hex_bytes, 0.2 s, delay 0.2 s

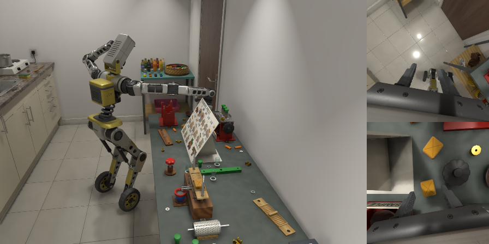R 159 834 1815, -24 97 -9, -35 0 94, 66. L -560 578 2321, 19 96 22, 76 0 -65, 57. Base. Camera 911, 1 43 90, 100 -2 0

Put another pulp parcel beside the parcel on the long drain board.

8008008008008008006768008008008008008007C2800800800
